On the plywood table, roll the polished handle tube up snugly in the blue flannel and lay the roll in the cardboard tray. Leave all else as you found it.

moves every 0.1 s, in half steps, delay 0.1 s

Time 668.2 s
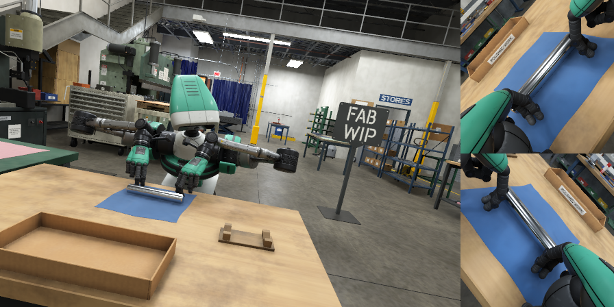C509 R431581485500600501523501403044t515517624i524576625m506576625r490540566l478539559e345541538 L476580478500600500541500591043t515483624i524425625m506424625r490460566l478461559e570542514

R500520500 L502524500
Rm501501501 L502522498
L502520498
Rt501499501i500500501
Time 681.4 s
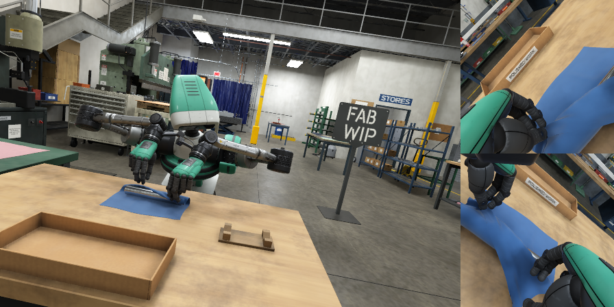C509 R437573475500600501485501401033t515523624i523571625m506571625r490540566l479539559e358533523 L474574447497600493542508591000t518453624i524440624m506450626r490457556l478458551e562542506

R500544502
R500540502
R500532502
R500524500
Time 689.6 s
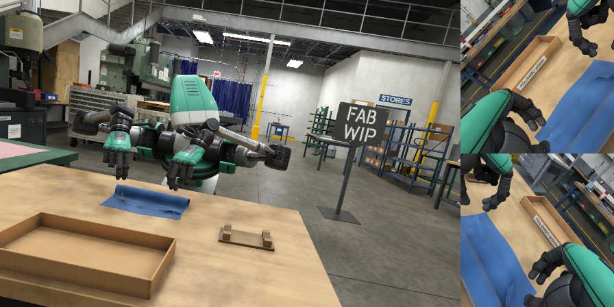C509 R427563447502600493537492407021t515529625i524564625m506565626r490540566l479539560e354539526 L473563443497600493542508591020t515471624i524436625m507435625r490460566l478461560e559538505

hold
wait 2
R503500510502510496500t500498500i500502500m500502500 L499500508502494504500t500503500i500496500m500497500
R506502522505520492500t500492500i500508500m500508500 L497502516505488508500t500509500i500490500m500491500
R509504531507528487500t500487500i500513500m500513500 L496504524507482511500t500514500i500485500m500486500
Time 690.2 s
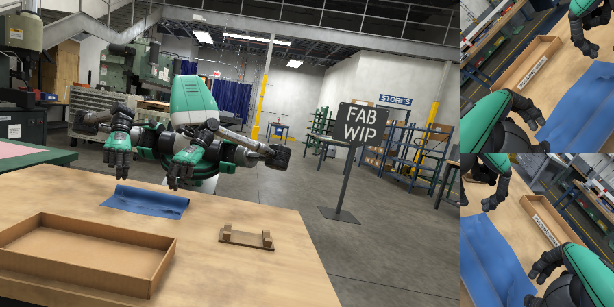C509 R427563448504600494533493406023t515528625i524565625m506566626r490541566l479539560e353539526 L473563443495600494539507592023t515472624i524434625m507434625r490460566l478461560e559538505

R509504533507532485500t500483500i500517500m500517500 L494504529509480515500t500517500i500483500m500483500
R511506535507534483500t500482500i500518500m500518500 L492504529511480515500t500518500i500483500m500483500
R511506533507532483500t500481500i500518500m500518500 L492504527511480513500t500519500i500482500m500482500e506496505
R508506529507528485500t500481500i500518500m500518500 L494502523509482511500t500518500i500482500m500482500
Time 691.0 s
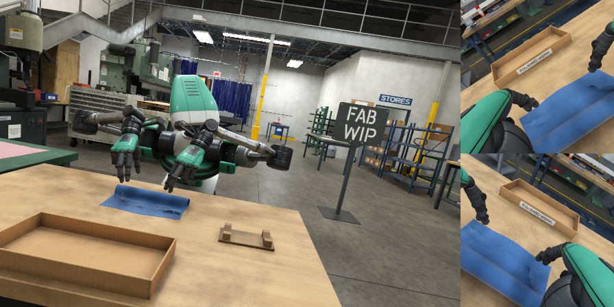C509 R431565459520598497497498400096t515489623i523603625m507605626r490541566l479539560e351538529 L470564452481598502518502598096t515512623i524397625m507395625r490460566l478461560e561538506

hold
hold
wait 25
R500520500t500508501i500499500m500497500 L500520500t500492502i500503501m500503500
R500540500t500513501i500494500m500491500 L500542500t500486502i500508501m500509500
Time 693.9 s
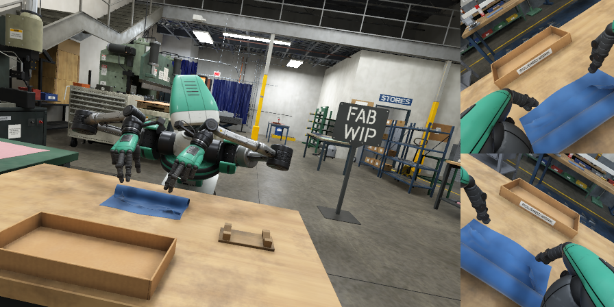C509 R431565459520598498497498400096t515488623i524602626m507606625r490541566l479539560e351538529 L470564452481598502518502598096t515512623i524396625m507394625r490460566l478461560e561538506

R500558500t500516501i500491499m500487500 L500558500t500484501i500511500m500512500
R498556498t500513500i500494499m500487500e492518505 L500556500t500488500m500512500
R498550500t500513500i500493499m500487500e494512504 L500550500t500490500i500504498m500512500
R500538500t500514500i500489500m500488500 L500538502t500488500i500506499m500512500
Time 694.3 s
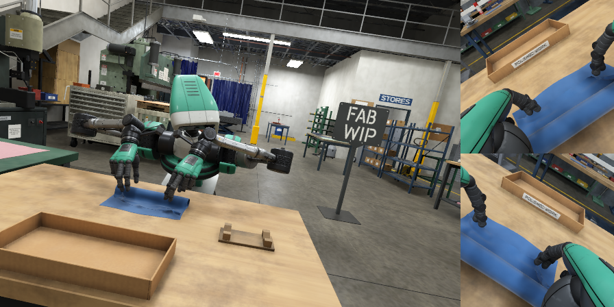C509 R431575459520598498498498400074t515504624i523592625m507594625r490541566l479539560e350542529 L471574452481598502518501598074t515496624i523408626m507406625r490460566l478461560e562542506

R500522502t500515500i500488500m500488500 L500522502t500486500i500511500m500512500
Rt500512500i500488500m500488500 Lt500488500i500512500m500512500
Rt500509500i500488500m500488500 L500500500t500490500i500512500m500512500
R500498500t500508500i500488500m500488500 Lt500491500i500512500m500512500
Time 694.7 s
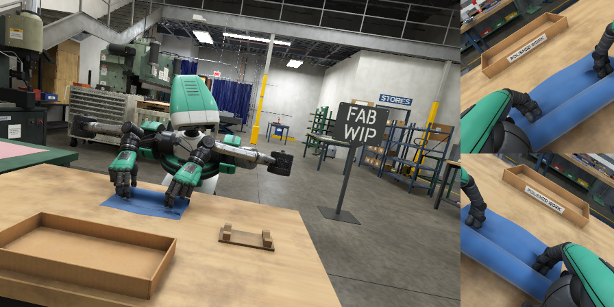C509 R431580459520598498498498400045t515520624i523580625m507579625r490541566l479539560e349543530 L471579452481598502518502598048t515482625i524418625m507420625r490460566l478461560e563544506

Rt500508500i500488500m500488500 Lt500491500i500512500m500512500
Rt500509500i500487500m500488500 Lt500490500i500512500m500512500
Rt500501500i500494500m500496500 Lt500489500i500512500m500511500
Rt501513497i499492498m499494498r500500498l500501499 Lt500496499i500505500m499503499
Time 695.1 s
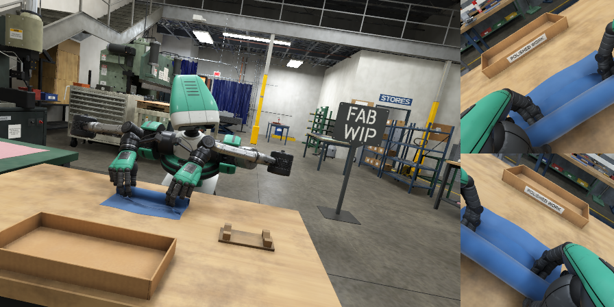C509 R431580459520598498497498400031t515523625i524570626m507568626r490541566l479539560e349543530 L471579452481598502518502598030t515476625i524430626m507432626r490460566l478461560e563544506

Rt501524494i498488496m499490496r500500497l500500497 Lt501484496i499508498m499509497r500500499l501499499
Rt502529492i498486496m499488495l501500497 Lt502474493i498513497m499513495r500500497l501500497
Rr500500497l501500497 Lt502469491i498515495m499516494
Rr500500497l501501497 Li498515496r500500497l501500497
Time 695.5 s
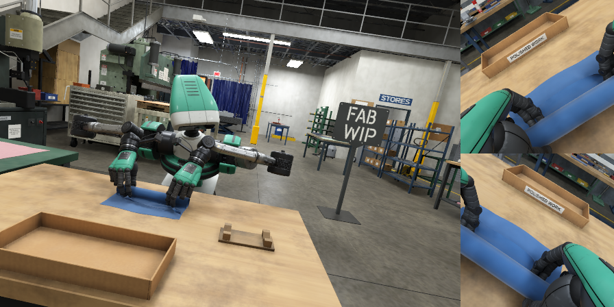C509 R431580459520598498497498400029t515523625i524568626m506566626r490540564l479539558e349543530 L471579452481598502517501598028t515477626i524432626m507434627r490460565l479461558e563545506

Lr500500497l501499497
R501498512r500500497l500500498 L501496512
R502496526l500500498 L502494526r500500497l500500498
R504494542r500501497l500500498 L504494542r500499497l500500498e517494515
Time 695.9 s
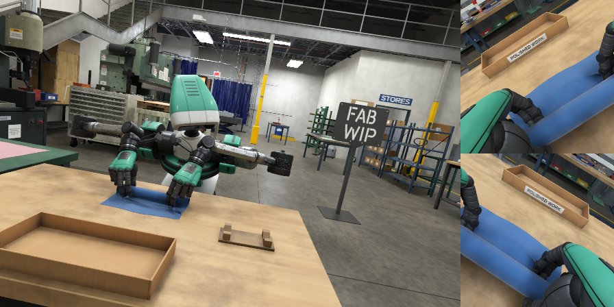C509 R431580459520598498497498400028t515525625i524569626m506566626r490540561l479540555e349543530 L471579452481598502517501598028t515477626i524433626m506435627r490460561l479460555e563545506

R505496554r500501497l500501498 L505496554l500500498e520490518
R505498554 L504498552r500499498l500499498
R504502544r500501498l500501499 L504502544500500500500r500499498
R502502526l500501499 L502502526l500499499
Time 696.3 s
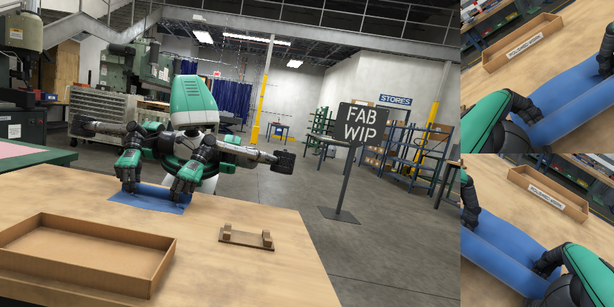C509 R432579468520598497497498400028t515525625i524569626m506566626r490541557l479540552e347543534 L471579462481598502517502598027t515476626i524433626m506435627r490459558l479460552e566543509

Rr500501499 L501502512r500499499l500499499
R500500504r500501499l500501499 Lr500499499
Ll500499499
Lr499499499
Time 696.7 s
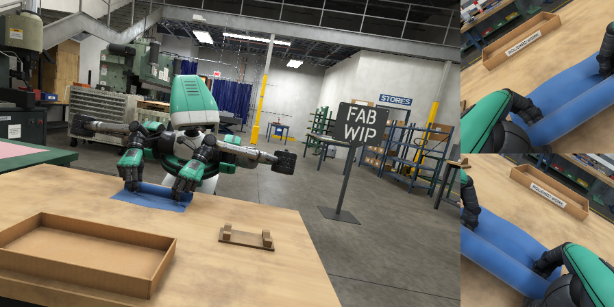C509 R432580472520598498497498400027t515525625i524568626m506566626r490542556l478541551e346543535 L472579465480598501517502599027t515476626i524433626m506435627r490458557l478459551e567544510

hold
hold
Rt502524493m500489496 Lt502472492i499514496m500514494r500499500
R500498500t501515496i499493498m500496498r500499502l500499501 Lt501482496i499507498m500506497r500501502l501501502
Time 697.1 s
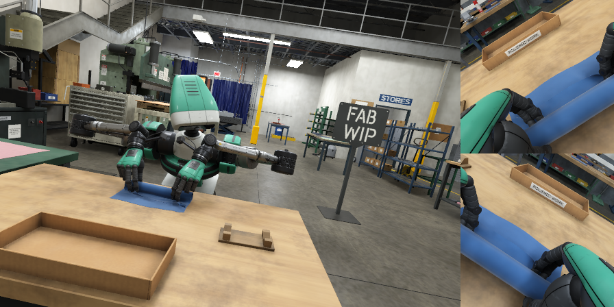C509 R432580472520598498497498400027t515525625i524568626m506566626r490543556l478542551e346543535 L472579465481598502517502599027t515476626i524433626m506435627r490458556l478458551e567544510

Rt500498499i500505499m500508499r500499504l501499503 Lt500500498i500494499m500493498r500501504l501501503
Rt499488499i500512499m500515500r500498508l501498508 Lt500510499i500487499m499485499r500502508l501502508
Rt499486499i500512499m500515500l501498505 Lt500513499i500487499m500484499r500501505l500501504
Rt500487500i500510500m500510500l500499503 Lt500513500i500490500m500489500
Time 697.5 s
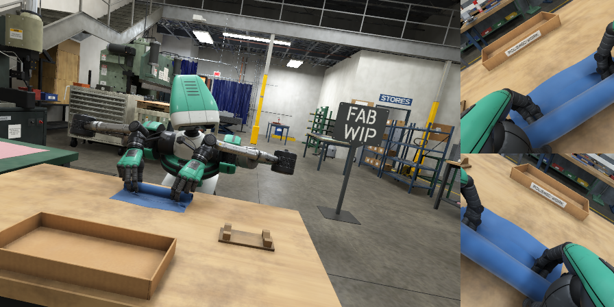C509 R432580472520598498497498400041t515520624i524576625m506576625r490541562l479540556e346543535 L472579465481598502517502598040t515480625i524424625m506425625r490459562l479460556e567544510

Rt500495500i500503500m500503500r500500502l500500502 Lt500505500i500497500m500496500r500500502l500500502
Rr500500502l500500502 Ll500500502
R500494500t500501500m500499500 L500496500m500501500r500500502
R500474502l500500501 L500484500r500500502l500500501
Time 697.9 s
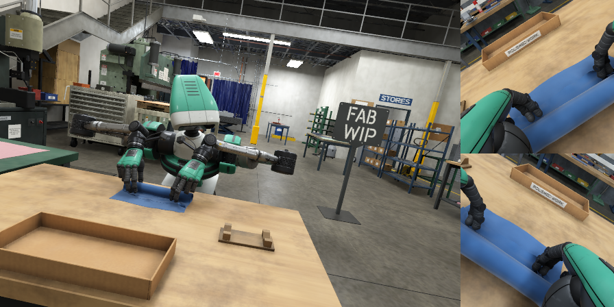C509 R432580472520598498497498400055t515511624i524582625m506582625r490540565l479539559e346543535 L472579465481598502517502598055t515488625i524418625m506418625r490459564l478460558e567544510

R498450502 L500472500
R485430507498498502500 L500460502
R467422515498496504500 L496452502l501501501
R440434525499496506500 L487446507498498498500
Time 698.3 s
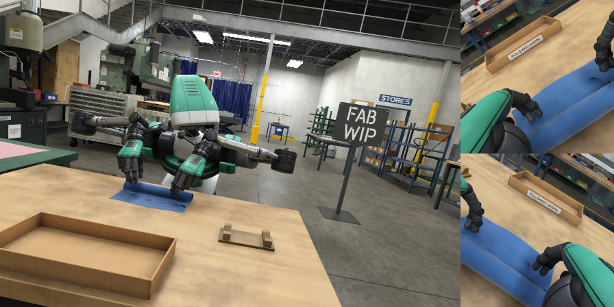C509 R430570472519598497498497400055t515512624i524582625m506581625r490540566l478539559e346541535 L472573465480598502517502598054t515488625i524419625m506419625r490459566l478460559e567542510

R418452533499494510500 L473446512496498494500
R405464536499492512500 L455456518491494491500e451456472
R403466538499492512500 L444466523489492487500
R403466538499492512500 L438476525489492485500
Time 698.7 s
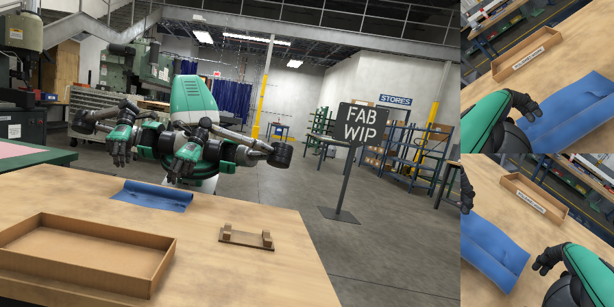C509 R414560479512599497503496400054t515512624i524582625m506581625r490540566l478539559e340541547 L465564467485599497515505599054t515488625i524419625m506419625r490459566l479461560e561536507

R405466538497492512500 L438478527489492487500
R407468536499492512500 L442482525489492489500
R411470536499492510500 L448484522489492489500
R422474531499494510500 L455486518491494489500
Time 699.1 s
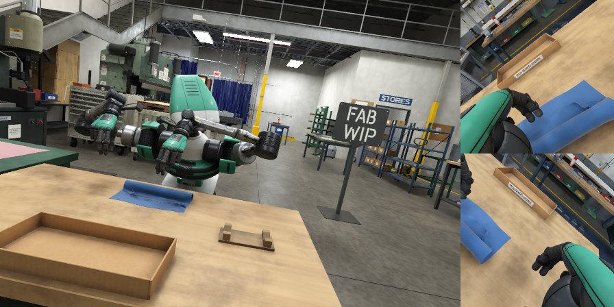C509 R395554486505600496509495400054t515512624i524582625m506581625r490540566l478539559e335545563 L454559472494599489510512599054t515488625i524419625m506419625r490459566l479461560e546527501

R440478523499496508500 L465488515493496493500e451472496
R467488513 L481492510
R488494505
L500500500500500500500
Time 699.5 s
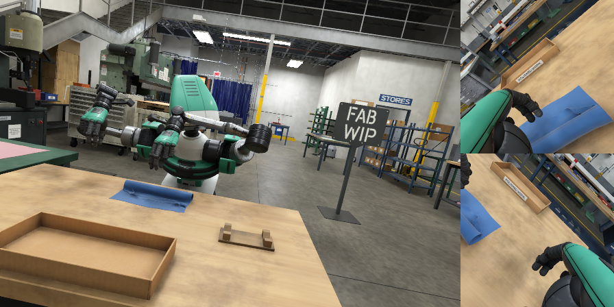C509 R384550490501600495511495401054t515512624i524582625m506581625r490540566l478539559e334548572 L448557474499599485508515599054t515488625i524419625m506419625r490459566l479461560e536522499

hold
hold
Lt506497500i500495500m500499500
Lt533480497i501484499m500488501r500501507l500500502
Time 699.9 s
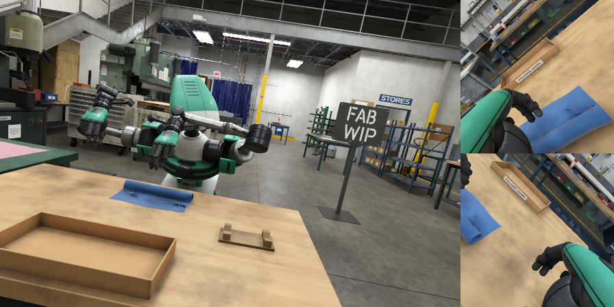C509 R384550490501600495511495401054t515512624i524582625m506581625r490540566l478539559e334548572 L448558474499599485508515599054t515488625i524419625m506419625r490459566l479461560e535522499

Lt552456484i502462490m500466500r498488538l499499518
Lt548436467i502451480m499445489r494444553l491475541
Lt517430455i501460478m498443477r493401527l481432534
Lt489445462m498462477r495411499l481419507
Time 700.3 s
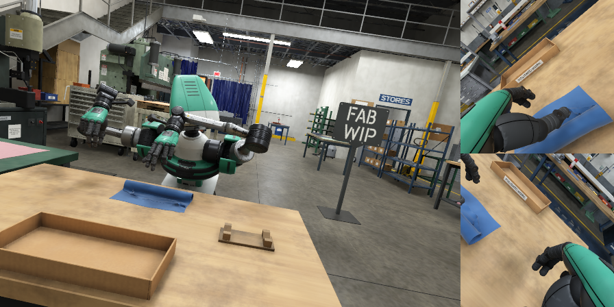C509 R384550490501600495511495401054t515512624i524582625m506581625r490540566l478539559e334548572 L448558474499599485508515599049t573439604i526374613m506375622r486432616l477452591e535522499

Lt483470479i500492492m499483486r498450481
Lt488489494i501493493m500494494
Lt494497500m500498498r499492492l501493493
L498516504494500504500t497499500
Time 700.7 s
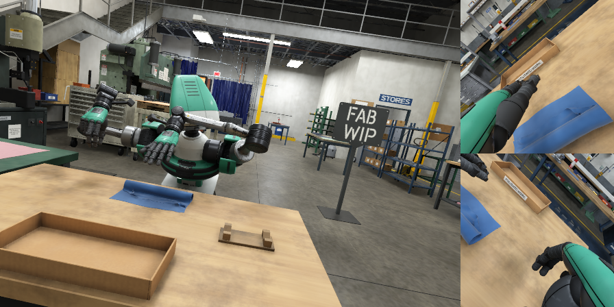C509 R384550490501600495511495401054t515512624i524582625m506581625r490540566l478539559e334548572 L448558474499599485508515599029t558397575i527358599m505347602r483360603l459379587e535522499

L497544508487498509500
L495574512479498516500t500500499i500500499r500499499
L491592515474498520500t499499500e499532486
L491598517475500518500e493534483
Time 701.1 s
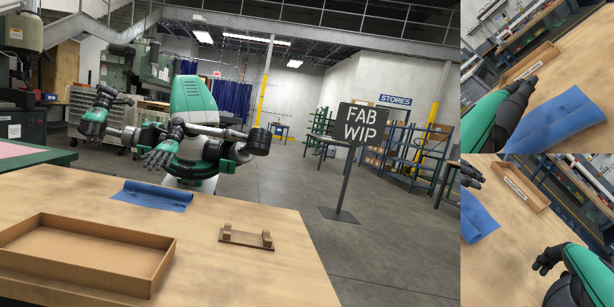C509 R384550490501600495511495401054t515512624i524582625m506581625r490540566l478539559e334548572 L447568475492596475505526597029t556396575i527357597m505347602r482355597l460377585e536525498

L493596515481500516500e487538483
L497582510489500509500e483536483
L498564504
L500542502
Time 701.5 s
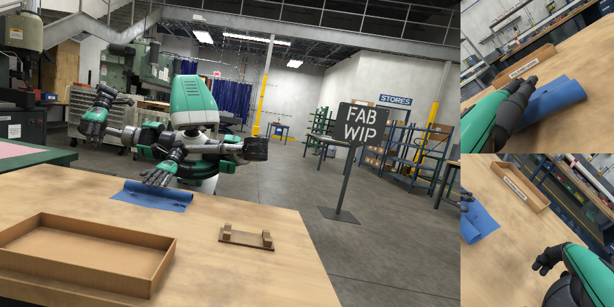C509 R384550490501600495511495401054t515512624i524582625m506581625r490540566l478539559e334548572 L445585477483592463502538593029t555396575i527357596m505347602r482355598l460377585e534532495

hold
hold
Ll499502503
L500502500
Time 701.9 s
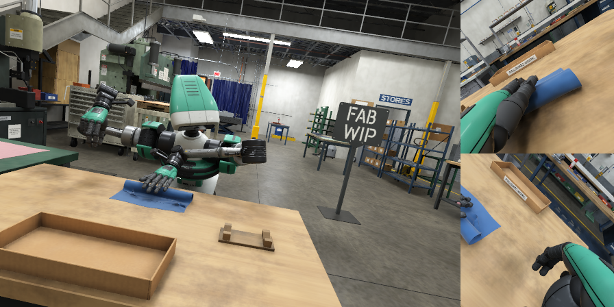C509 R384550490501600495511495401054t515512624i524582625m506581625r490540566l478539559e334548572 L445589477484591463502538593029t555396575i527357596m505347602r482355598l461375583e533535494

hold
L500502500502500502500l499502503
L500504500l500503503
L500508500
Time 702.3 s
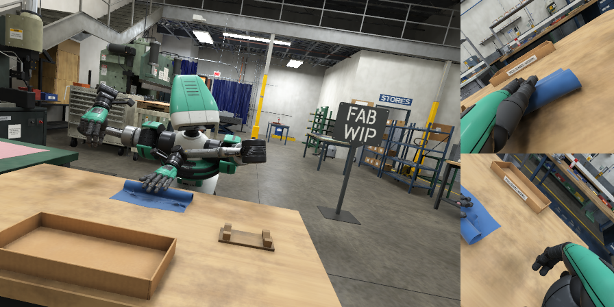C509 R384550490501600495511495401054t515512624i524582625m506581625r490540566l478539559e334548572 L445589477484591463502538592029t555396575i527357596m505347602r482355598l460375582e533535494

L500510500l500504504
Ll500505505
L499510494
L498512480l500505505
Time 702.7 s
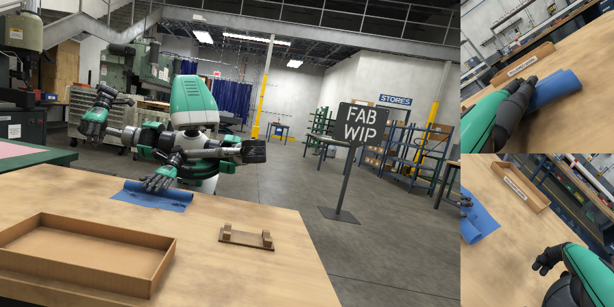C509 R385550490501600495511495401054t515512624i524582625m506581625r490540566l478539559e334548572 L445589477484591462503539592029t555396575i527357596m505347602r482355598l460375583e532535494

L497514462l500505505
L493514446504500504500l500505505
L492514434l500504503
L492512430502500504500l499502501
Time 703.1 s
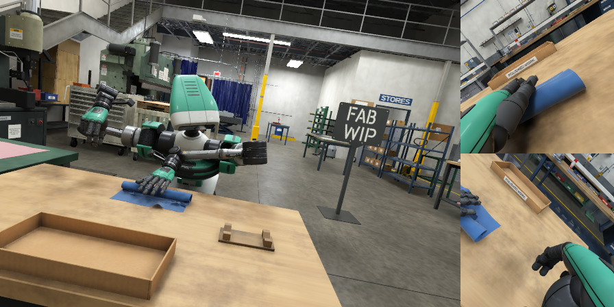C509 R384550490501600495511495401054t515512624i524582625m506581625r490540566l478539559e334548572 L445589469484591462503539592029t555396575i527357596m505347602r482355598l460378587e534536494

L494512428l499501499
L494510428l499500498
L494506428l499498496
L494504428l499496494
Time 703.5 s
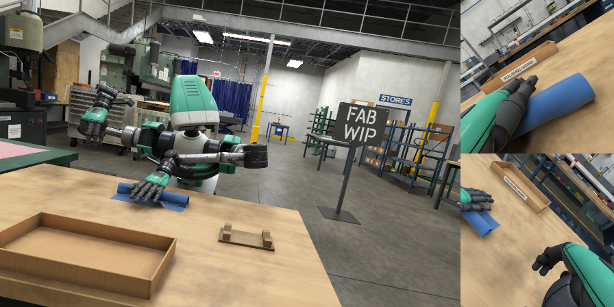C509 R384550490501600495511495401054t515512624i524582625m506581625r490540566l478539559e334548572 L443590455484591463503538592029t555396574i527357596m505347602r482355598l460381590e535539493

L494506428l500497496
L494508428
L494508428498500500500l500498497
L494508428
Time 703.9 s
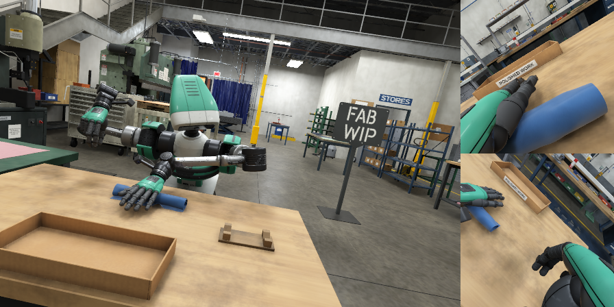C509 R384550490501600495511495401054t515512624i524582625m506581625r490540566l478539559e334548572 L442591441483591463502538593029t555396574i527357596m505347602r482355598l460380588e534542493

L494510434
L496510448t501500500
L497510466
hold
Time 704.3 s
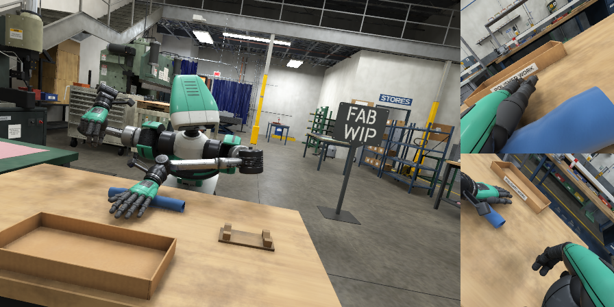C509 R384550490501600495511495401054t515512624i524582625m506581625r490540566l478539559e334548572 L440591430483591463503538593029t556396574i527357596m505347602r482355598l460379588e531544492

L500506496496500502500
Lt501500500
Lt500500499
Lt501500500
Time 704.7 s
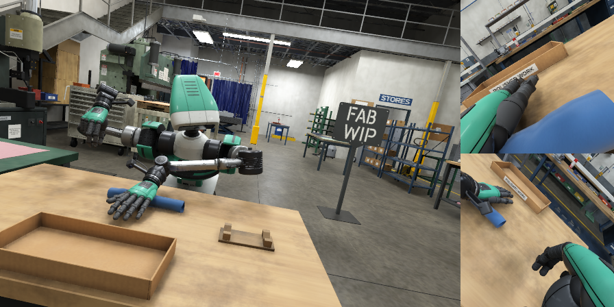C509 R384550490501600495511495401054t515512624i524582625m506581625r490540566l478539559e334548572 L440591429483591463502538592030t557396574i527357596m505347602r482355598l460379588e531545491

Lt497499500l500498497
Rt500498500i500502500m500502500 Lt494498500
Rt500493500i500507500m500507500 L502498500t496499500
Rt500487500i500513500m500513500 L502488500t500500501
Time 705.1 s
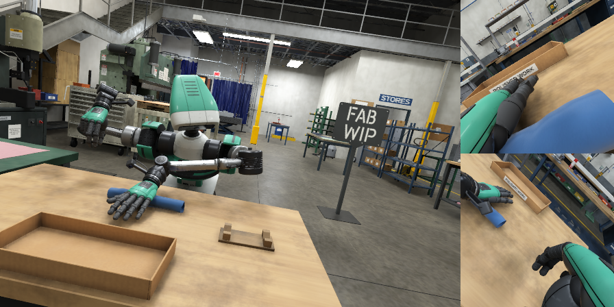C509 R384550490501600495511495401056t515511624i524582625m506582625r490540566l478539559e334548572 L440592429483591463502538592029t555396574i527357596m505347602r482355598l460380588e531545491

Rt500483500i500514500m500516500 L502476500t501501500e504484504
Rt500482499i500516499m500518500 L502462500498500500500t502501500
R511502493i500512499m500513500 L510454505502502500500
R524508480500502498500 L519452510506502499500t501500500
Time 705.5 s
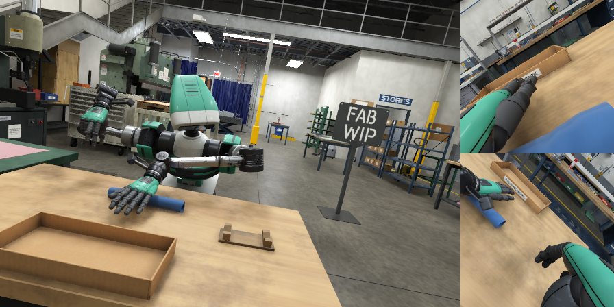C509 R384550490501600495511495401095t515491624i524601625m506602626r490540566l478539559e334548572 L441586429483591462502539592029t555396574i527357596m505347602r482355598l460380588e531542492

R545514462501504494500 L533458515512506499500
R558518451501506492500e509482445 L544462518516508499500
R568522444501506492500t500499500e513478437 L550464522518508498500
R573522440501506492500e518476428 L550464524518508500500
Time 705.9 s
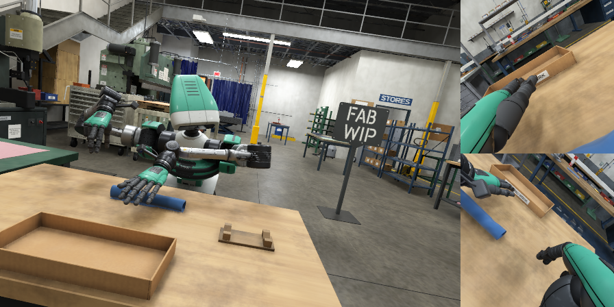C509 R394553482504600496508496400096t515488623i524606624m506606625r490540566l478539559e335545564 L448578432482594471506531595029t556396574i527357596m505347602r482355598l460380588e538539494

R577526437501508490500e524478424 L550466526520510500500
R579526435501508490500 L552468524520510498500
R579526435501508490500 L552468524518508498500e542484527
R579524435501508490500 L550468524518508498500
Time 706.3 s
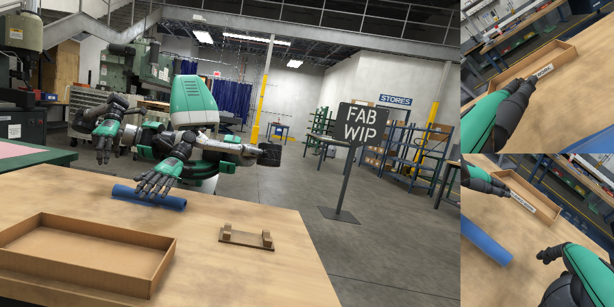C509 R409558470511599497503497400096t515488623i524605624m506606625r490540566l478539559e340541549 L458572438481597484512519597029t556396574i527357596m505347602r482355598l460380588e549536499

R577524435499508490500 L548468522518508498500
R575524437499508490500 L544472520516508499500
R566522444499506492500 L538476517514506499500
R554518455499506492500 L531480515512506499500
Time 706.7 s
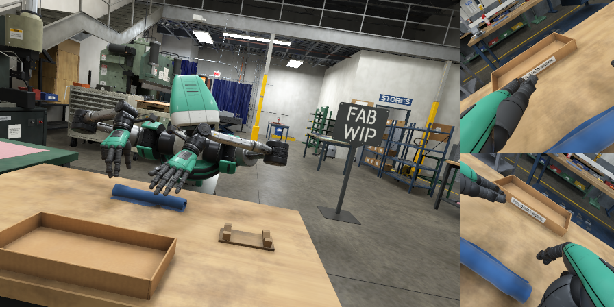C509 R424563457517599498498498400096t515488623i524605624m506606625r490540566l478539559e348539533 L467566442481598496518508598029t556396574i527357596m505347602r482355598l460380588e556534504

R534512473 L519486508508504499500
R515504489
L500500502
R498498500
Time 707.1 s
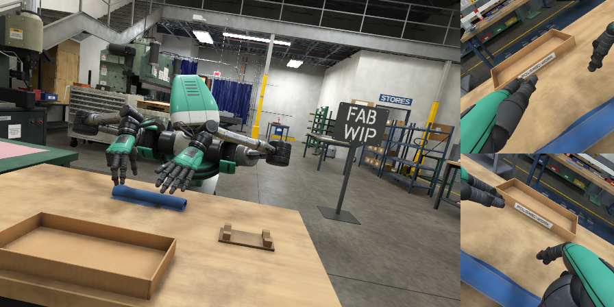C509 R430565452519598497495498400096t515488623i524605624m506606625r490540566l478539559e354539526 L470564444481598501520503598029t556396574i527357596m505347602r482355598l460380588e559534506

hold
Lt501501501i500501502
Lt516514508i499507508m500504504r500505505l500499499
Lt523542526i498517517m501515513r502540522l501513510
Lt507571542i498526521m501532520r505586510l509552515
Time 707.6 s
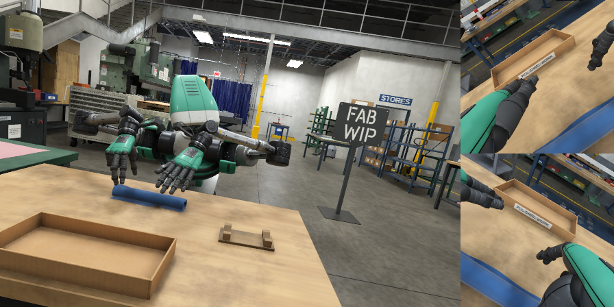C509 R430565452519598497495498400096t515488623i524605624m506606625r490540566l478539559e353539526 L470564444481598501520503598030t559398576i527358599m505347603r482356598l461380588e559535506

Lt467590543i498526518m502536518r507594473l517578490
Lt445579526m501531510r506564448l515565463
Lt452546509i499513506m501518503r503523457l514530458
Lt474525498m500508501l506503476
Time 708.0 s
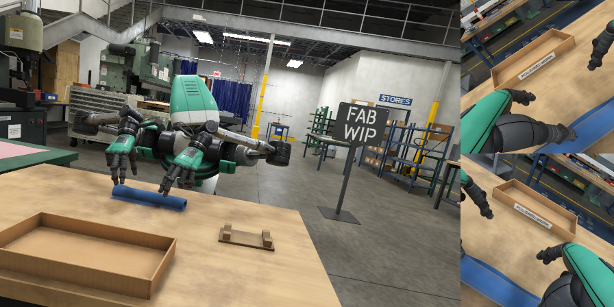C509 R430565452519598497495498400096t515488623i524605624m506606625r490540566l478539559e353539526 L470564444481598501520503598087t546488625i524387621m506386624r489456585l473458585e559535506

Lt490510498r500500498l501500493
R500508502t500506502i500496501m500496500 L500506502t493498500i500506502m500505501r500500498l501500496
R500526502500498500500t500512502i500490501m500490500 L500526504502498502500t495490500i500510501m500510500
R500546502t500513501i500488501m500488500 L501546506t497488501i500515501m500512500
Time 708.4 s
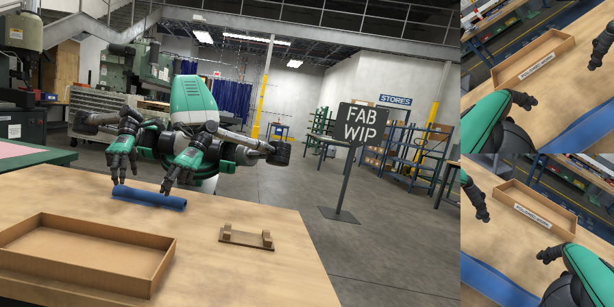C509 R430565452519598497495498400096t515488623i524605625m506606625r490540566l478539559e353539526 L470564444481598501520503598096t518510624i524395624m506394625r490460568l479461562e559535506

R500556502t500511500i500489500m500488500e490516505 L500558504502496502500t499488500i500512500m500511500l500500499e508516503
R500556502500498500500t500508499i500489500m500488500e491514507 L500556504t500488500i500511500m500512500
R500548502t500510500i500489500m500488500 L498546504t500489500i500512500m500512500
R500534502t500513500i500489500m500488500 L498532502t500489500i500512500m500512500
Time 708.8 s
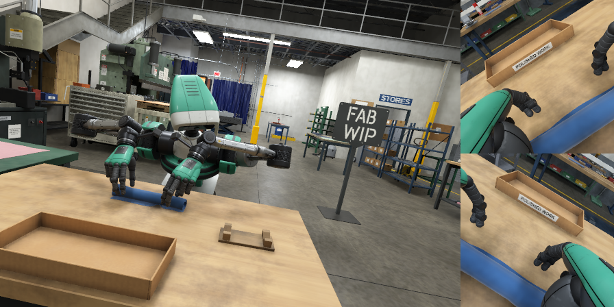C509 R430576452519598497497498400072t515504625i524590626m506591625r490540566l478539559e352542527 L470575445480598502518502598070t515495625i524411625m506409625r490460566l479461560e561538506

R500516502t500512500i500489500m500488500 L500518500t500489500i500512500m500512500
Rt500510500i500489500m500488500 L502506500t500490500i500512500m500512500
R500500500t500509500i500488500m500488500 Lt500491500i500512500m500512500
Rt500509500i500487500m500488500 Lt500491500i500512500m500512500
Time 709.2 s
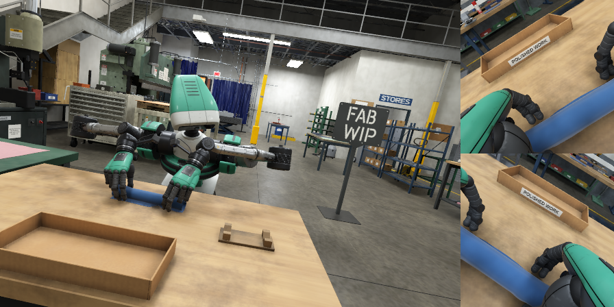C509 R430580452520598497497498400044t515517625i524576626m506576625r490540566l478539559e351544528 L470579445480598502518502598042t515482625i524426626m506424625r490460566l479461560e561539506

Rt500510500i500487500m500488500 Lt500490500i500512500m500512500
Rt500511500i500493500m500494500 Lt500489500i500507500m500506500
Rt500501499i500497498m500494499 Lt500499499i499502499m500506499
Rt501511498i499490498m500494498 Lt500491498i499509498
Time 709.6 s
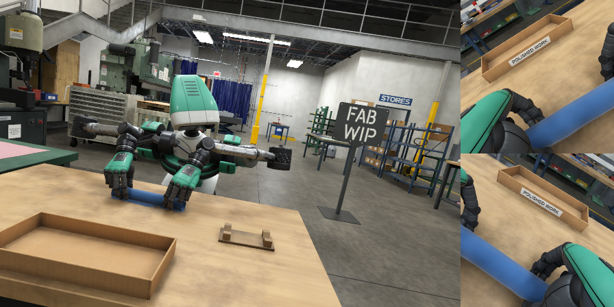C509 R430580452519598497497498400030t515520626i524567627m506564626r490540566l478539559e351544527 L470579445480598501518502598030t515479626i525434627m507435626r490460566l479461560e561539506

Rt501519495i498485496m500490496r500500498l501500498 Lt501482496i498513497m499509497r500499498l500499498
Rt502528493i498483496m499488495r500500497 Lt502474494i498516496m499511496r500500497l501500497
Rm499488495l501500497 Ll501500497
Ri497484495r500500497 Lr500500497l501499497
